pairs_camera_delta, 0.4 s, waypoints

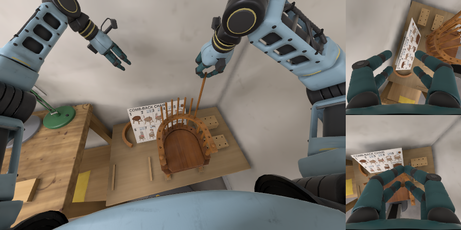R 120 -164 421, -4 12 99, 100 -6 5, 0, tips 19 -5 131, 19 8 131, -19 10 132, -19 -12 132. L -222 -238 514, 42 32 85, 49 71 -51, 42, tips 18 29 131, 19 -29 131, -19 -29 131, -19 29 131. Base. Head -8 54. Camera 896, 0 -58 -81

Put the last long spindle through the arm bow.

R: position x=+2 y=+56 z=+78 thumb thumb_x=+0 thumb_y=+2 thumb_z=-1 index index_x=+0 index_y=-3 index_z=-1 middle middle_x=+0 middle_y=-8 middle_z=-3 ring ring_x=+0 ring_y=+8 ring_z=-3 | L: position x=+0 y=+0 z=+0 rotation rx=+0.1 ry=+0.0 rz=+0.0 grip=+1 thumb thumb_x=+0 thumb_y=+1 thumb_z=+0 index index_x=+0 index_y=+0 index_z=+0 middle middle_x=+0 middle_y=-1 middle_z=+0 ring ring_x=+0 ring_y=+0 ring_z=+0 | base forward=+0 left=+0 turn_left=+0.0
